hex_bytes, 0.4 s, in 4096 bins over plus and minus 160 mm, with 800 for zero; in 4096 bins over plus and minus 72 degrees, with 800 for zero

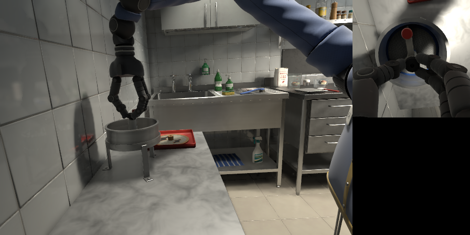R -158 129 693, -1 100 1, 98 1 -21, 16, tips 0 -21 176, 15 17 177, -15 18 177. Camera 1147, -1 22 98, 100 5 0

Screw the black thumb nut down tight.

80D8038017F87FCCD2FE6800800800800800800800800800
